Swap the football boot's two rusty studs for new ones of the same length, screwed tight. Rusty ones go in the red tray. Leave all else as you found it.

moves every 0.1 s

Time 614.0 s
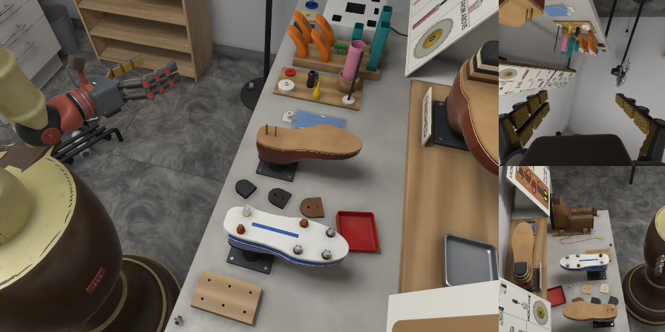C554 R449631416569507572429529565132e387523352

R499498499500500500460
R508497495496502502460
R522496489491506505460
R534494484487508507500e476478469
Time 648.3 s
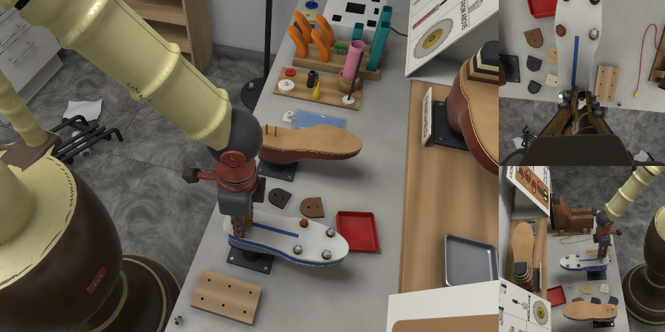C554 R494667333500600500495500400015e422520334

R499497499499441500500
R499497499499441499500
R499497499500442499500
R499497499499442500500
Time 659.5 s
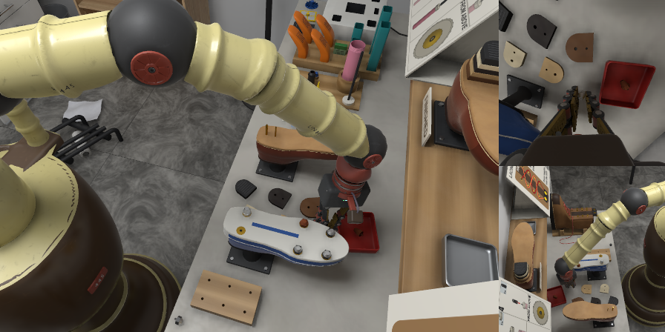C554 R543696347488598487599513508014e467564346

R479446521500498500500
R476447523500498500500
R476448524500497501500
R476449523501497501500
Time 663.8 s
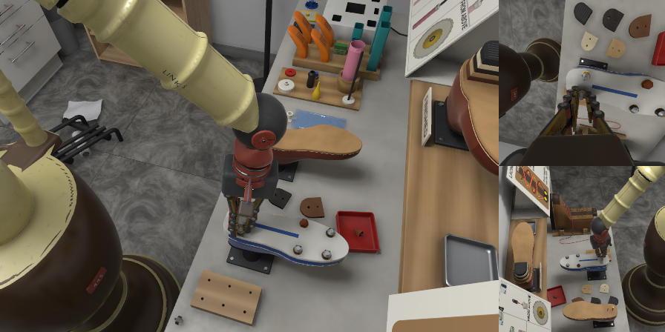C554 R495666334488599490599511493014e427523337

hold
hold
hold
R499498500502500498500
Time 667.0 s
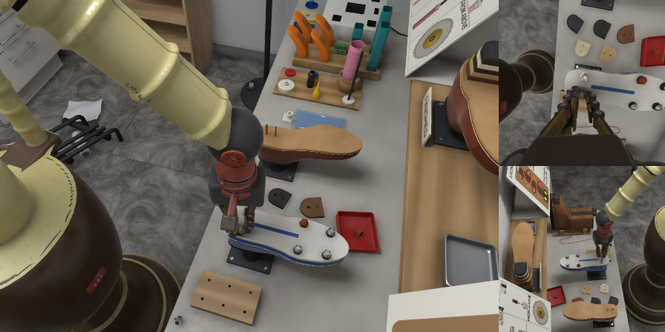C554 R494666334500600501598500480015e421521334

R498500499500556500500
R498500499500556501500
R498500499501556501500
R498500499501556500500
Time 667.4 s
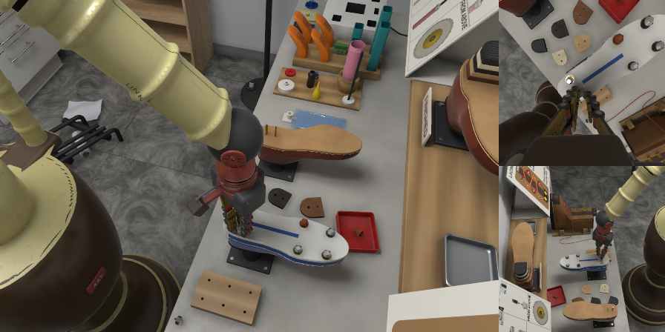C554 R494666333500600501556500417015e421521334

R498500499500556500500
R498500499500555501500
R498500500501555501500
R498500500501556500500
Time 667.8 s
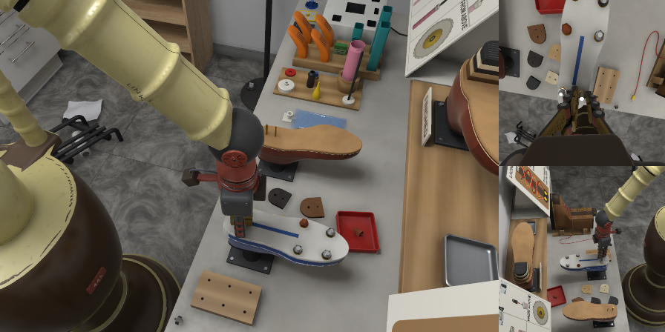C554 R494666333500600500484500401015e421521334

R498500500501556500500
R498500500501556500500
R498499500501556500500
R498499500500556500500
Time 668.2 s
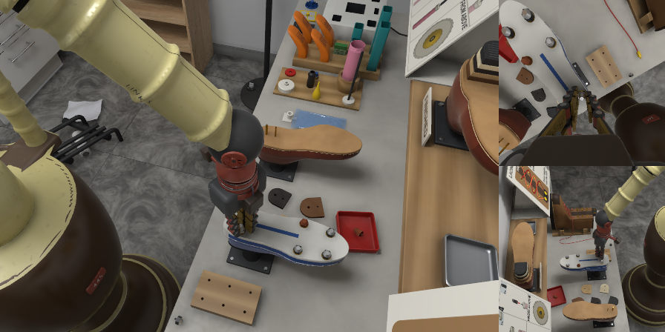C554 R494666333500600501420500441015e421521334

R498499500500555500500
R498499500501555500500
R498499500501555500500
R498499500500555500500
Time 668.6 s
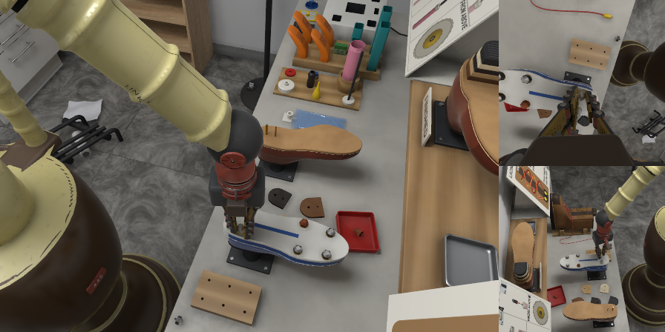C554 R494666333500600501401500513015e421521334

R499499500500555500500
R499499500500555500500
R499499500501555500500
R499499500501555500500
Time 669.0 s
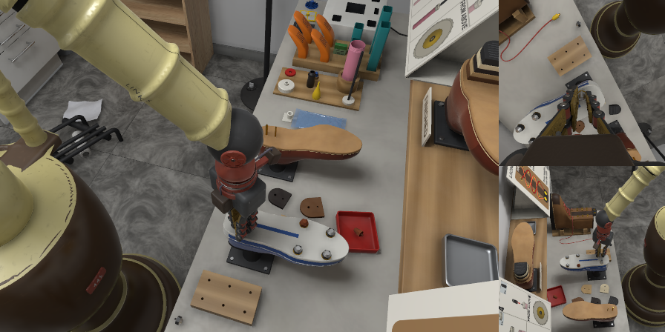C554 R494666333500600500438500578015e421521334

R499499500501552500514
R499499500500534500509
R499499500500514500500
hold
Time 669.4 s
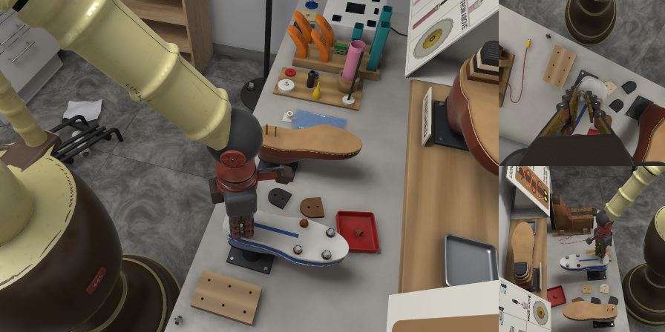C554 R494667334500600500482500598021e421521334

hold
hold
hold
hold
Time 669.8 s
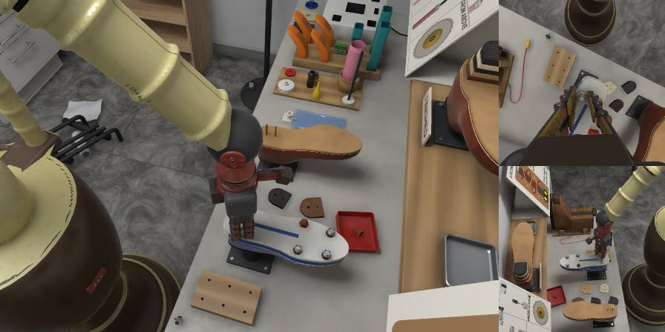C554 R494667334500600501482499598024e421520334

R499498499500477500500
R499499499499454500500
R499499499499442500500
R498499500499442500500
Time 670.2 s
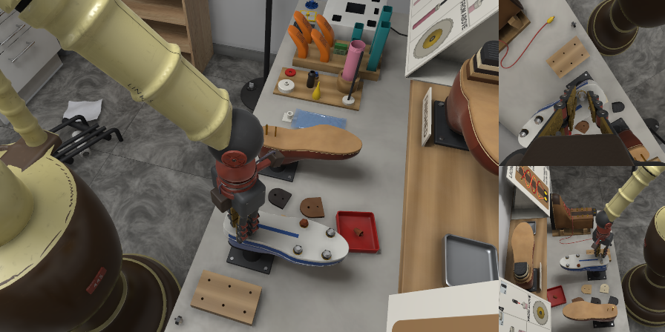C554 R494667333500600500430500571024e422521334

R498498500500441500500
R498498499500441500500
R499498499500441500500
R499498499500441500500
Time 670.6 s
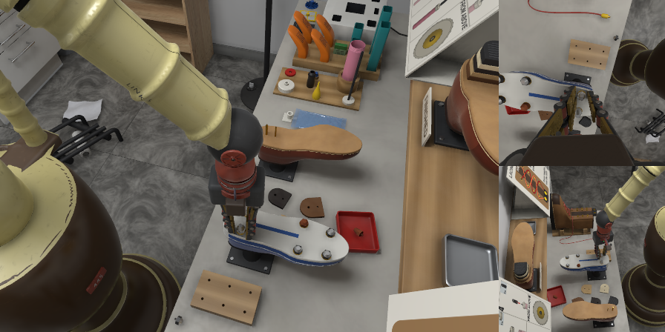C554 R494667333500600500400500497024e421521334

R499498500500441500500
R499498500500441500500
R499498500500441500500
R498499499500441500500
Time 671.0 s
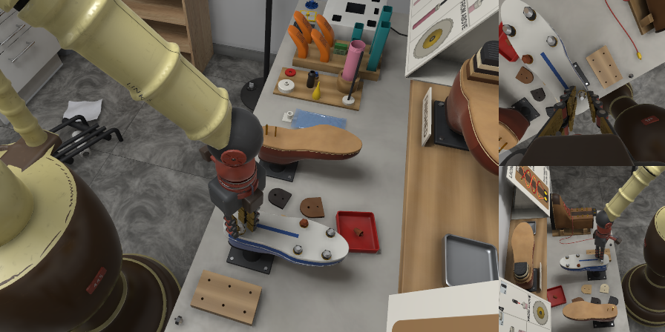C554 R494666334500600500434500425024e421520334

R498499499500442500500
R498498499500442500500
R499498499500441500500
R499498499500441500500
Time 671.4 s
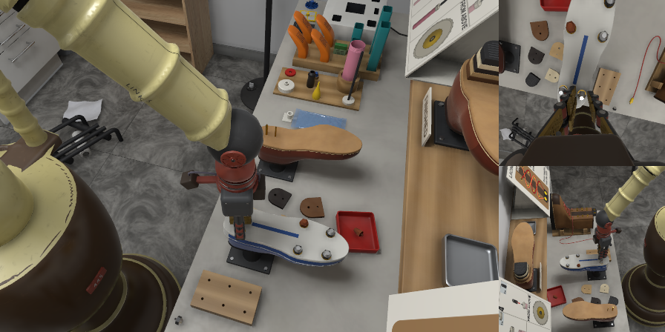C554 R494667333500600500510500401024e421520334

R499499500499441500500
R499498500499441500500
R499498500500441500500
R499498499500441500500
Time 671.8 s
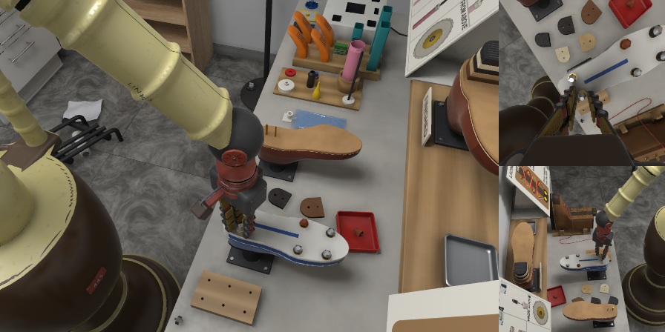C554 R494666333500600500580500440024e422521334

R498499499500441500500
R498499500500441500500
R498498500500442500500
R499498500500442500488
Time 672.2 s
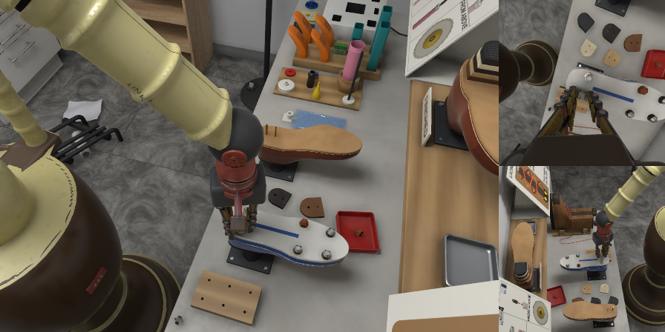C554 R494667333500600500599500517024e422521334

R499498499500441499500
R499499499500445500500
R498498499500464500500
R499498500500489500500
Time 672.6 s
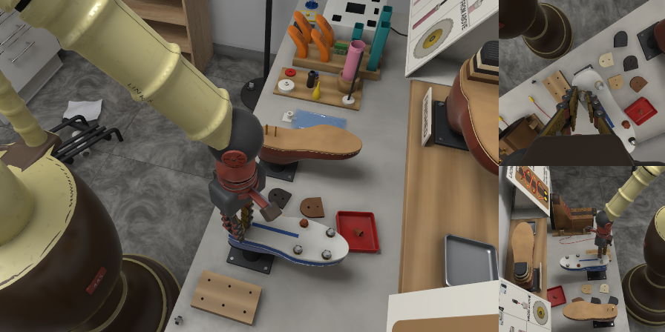C554 R494667333500600500570500571016e422521334

R499498500500520499500
R498498499500544500494
R498498499500556500500
R498498499501559500500
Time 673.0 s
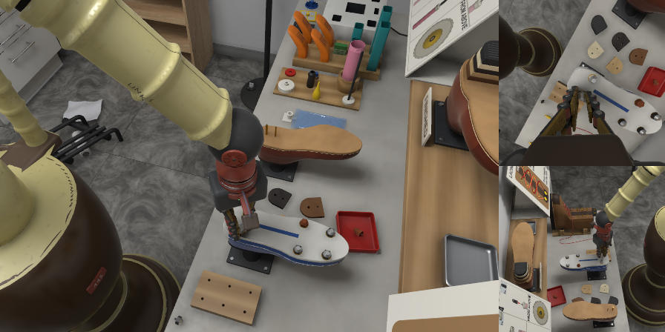C554 R494667333500600500598500520015e422521334

R498498500501559500500
R498498500500559500500
R498498500500559500500
R498498499500559500500
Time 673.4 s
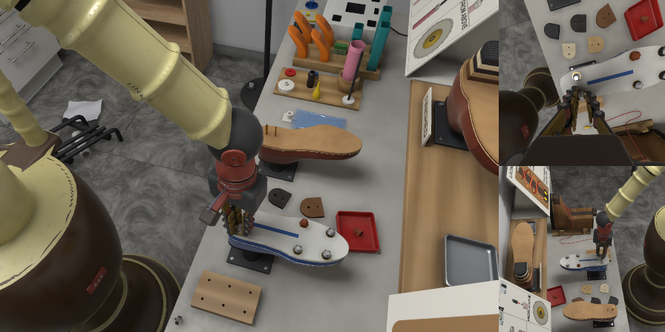C554 R494667333500600500581500442015e421520334

R498498499501559500500
R498498499501559500500
R498499499500559500500
R498499499500559500500
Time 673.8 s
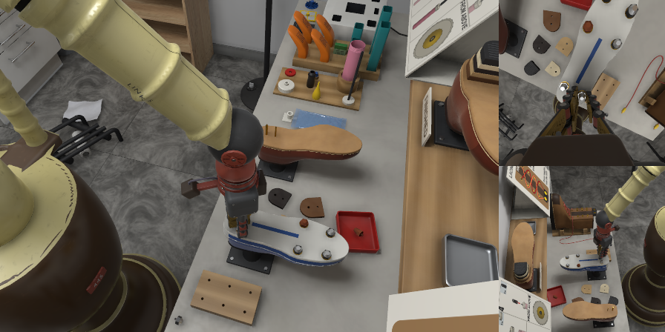C554 R494667333500600500513500401015e421520334

R498499499500559500500
R498499499501559500500
R498499499500559500500
R498499499500559500500
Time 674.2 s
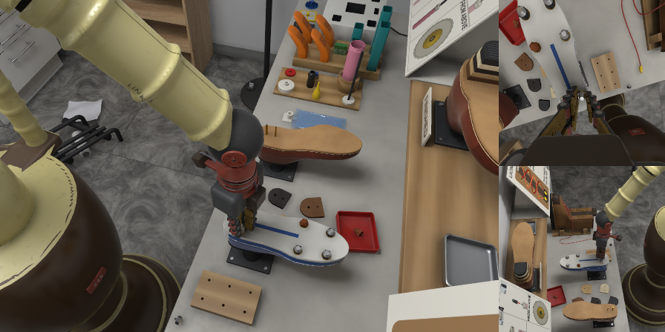C554 R494667333500600500436500423015e422521334

R498499499500559500500
R498499499500559500500
R498499499500559500500
R498499499500559499500
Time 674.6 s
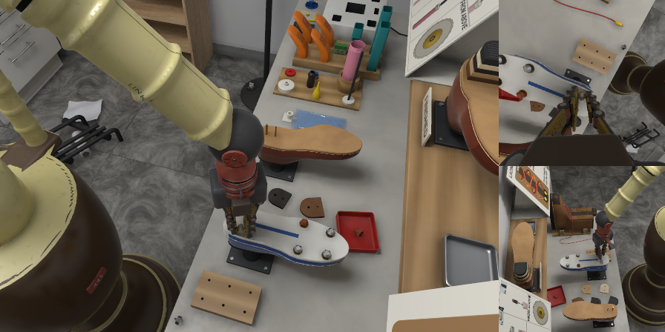C554 R494667333500600500400500495015e422521334

R498499499500559499500
R498499499500558500500
R498499499500558500500
R498499499500559500500
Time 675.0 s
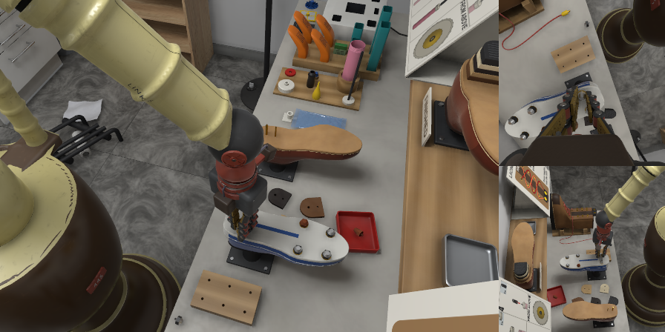C554 R494667333500600500428500569015e422521334

R498499499500559500500
R498499499501555500514
R498499499500536500509
R498499500500515500500
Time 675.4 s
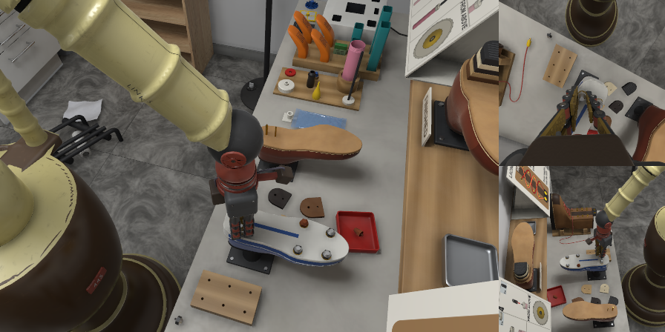C554 R494667333500600500482500598018e422521334

hold
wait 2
R499498499
R499498499
hold
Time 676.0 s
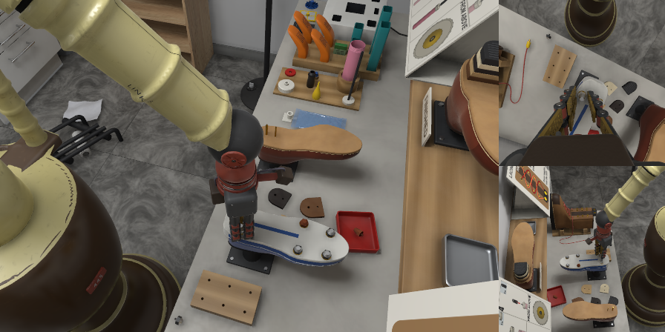C554 R494667333500600500482500598024e422521334

hold
R499498500500478500500
R499498500500456499500
R499498499500443499500
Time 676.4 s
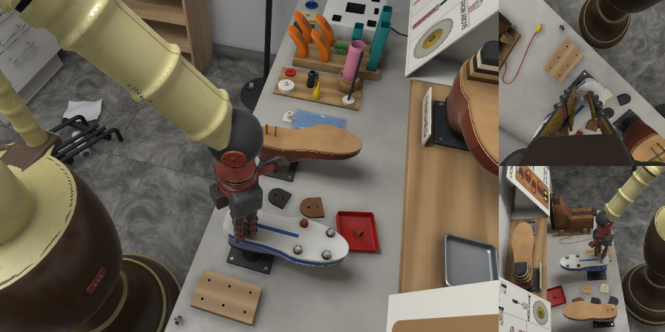C554 R494667334500600500447500584024e422521334

R498498499499442500500
R498498499499442500500
R499499500500442500500
R499499499500442500500
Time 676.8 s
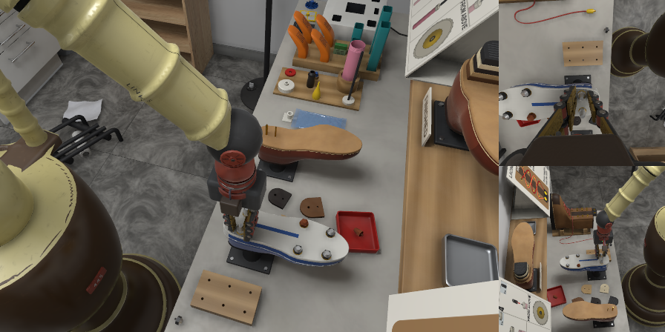C554 R494667333500600500402500519024e421521334

R499498499500442500500
R498498500500441500500
R498498500500441500500
R498498500499442500500
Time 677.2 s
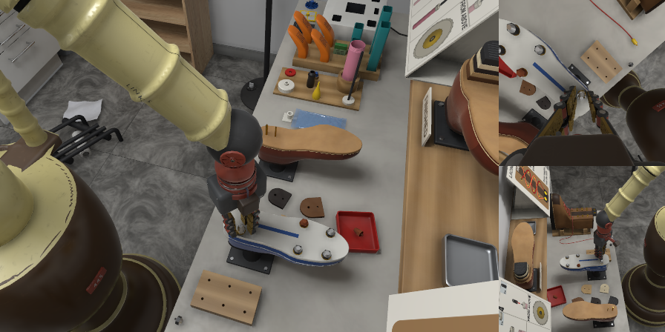C554 R494667334500600500419500442024e421521334

R499498499499442500500
R499498499500442500500
R499498499500442500500
R499498499500442500500
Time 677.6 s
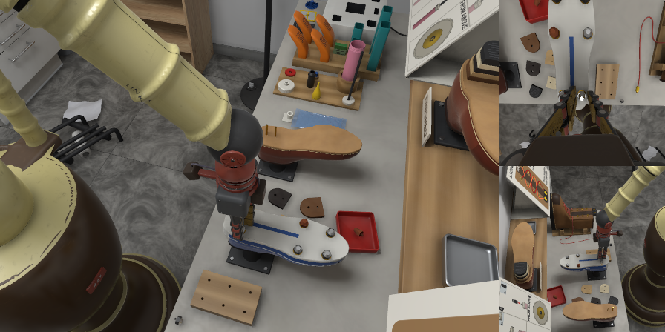C554 R494667333500600500486500401024e421520334

R498499500499442500500
R499499500499442500500
R499498500500442500500
R499498499500442500500
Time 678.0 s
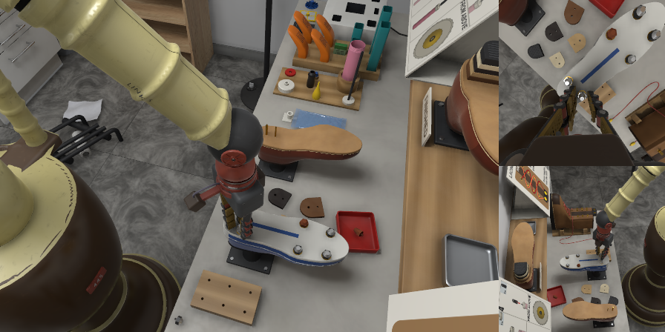C554 R494667334500600500562500421024e422521334

R498498499500442500500
R498498499500442500500
R499498500500442500500
R499498500499442500500
